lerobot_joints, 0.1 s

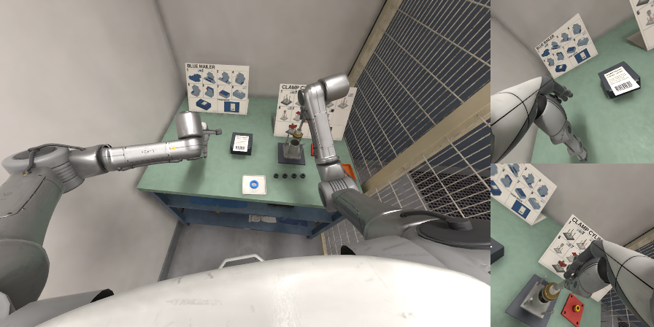R joints 30 19 2 103 8 -98 20, 680 -371 268, 0 0 -100, 97 -24 0, 1, tips 17 42 134, 27 58 136, 6 59 135, -11 47 60. L joints 59 42 -77 112 29 -79 88, 643 82 209, 0 0 -100, -100 0 0, 104, tips 9 10 133, 25 -112 135, 6 -113 135, -11 -113 131. Torso joints 867. Base. Camera 129 -12 755, 57 -9 -82, -16 -99 0
{"right_j1.pos": 30.4, "right_j2.pos": 19.3, "right_j3.pos": 2.3, "right_j4.pos": 103.2, "right_j5.pos": 8.0, "right_j6.pos": -97.7, "right_j7.pos": 20.4, "right_grip.pos": 0, "right_thumb_x.pos": 17.2, "right_thumb_y.pos": 41.9, "right_thumb_z.pos": 133.7, "right_index_x.pos": 26.6, "right_index_y.pos": 57.9, "right_index_z.pos": 135.5, "right_middle_x.pos": 6.3, "right_middle_y.pos": 59.3, "right_middle_z.pos": 135.2, "right_ring_x.pos": -10.7, "right_ring_y.pos": 46.6, "right_ring_z.pos": 60.3, "left_j1.pos": 59.0, "left_j2.pos": 41.6, "left_j3.pos": -76.5, "left_j4.pos": 111.7, "left_j5.pos": 28.6, "left_j6.pos": -79.1, "left_j7.pos": 87.9, "left_grip.pos": 100, "left_thumb_x.pos": 8.8, "left_thumb_y.pos": 9.9, "left_thumb_z.pos": 133.1, "left_index_x.pos": 24.9, "left_index_y.pos": -112.5, "left_index_z.pos": 134.8, "left_middle_x.pos": 6.5, "left_middle_y.pos": -112.5, "left_middle_z.pos": 135.3, "left_ring_x.pos": -11.4, "left_ring_y.pos": -113.2, "left_ring_z.pos": 131.3, "t1.pos": 866.8, "forward.pos": 0.0, "left.pos": 0.0, "turn_left.pos": 0.0}

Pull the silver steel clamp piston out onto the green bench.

{"right_j1.pos": 31.0, "right_j2.pos": 19.5, "right_j3.pos": 2.5, "right_j4.pos": 103.5, "right_j5.pos": 8.2, "right_j6.pos": -98.7, "right_j7.pos": 20.3, "right_grip.pos": 0, "right_thumb_x.pos": 17.0, "right_thumb_y.pos": 55.4, "right_thumb_z.pos": 129.1, "right_index_x.pos": 24.1, "right_index_y.pos": 49.8, "right_index_z.pos": 132.3, "right_middle_x.pos": 6.2, "right_middle_y.pos": 54.2, "right_middle_z.pos": 132.5, "right_ring_x.pos": -10.6, "right_ring_y.pos": 46.0, "right_ring_z.pos": 60.6, "left_j1.pos": 59.0, "left_j2.pos": 41.6, "left_j3.pos": -76.5, "left_j4.pos": 111.7, "left_j5.pos": 28.6, "left_j6.pos": -79.1, "left_j7.pos": 87.9, "left_grip.pos": 100, "left_thumb_x.pos": 8.8, "left_thumb_y.pos": 9.9, "left_thumb_z.pos": 133.1, "left_index_x.pos": 24.9, "left_index_y.pos": -112.5, "left_index_z.pos": 134.8, "left_middle_x.pos": 6.5, "left_middle_y.pos": -112.5, "left_middle_z.pos": 135.3, "left_ring_x.pos": -11.4, "left_ring_y.pos": -113.2, "left_ring_z.pos": 131.3, "t1.pos": 866.9, "forward.pos": 0.0, "left.pos": 0.0, "turn_left.pos": 0.0}
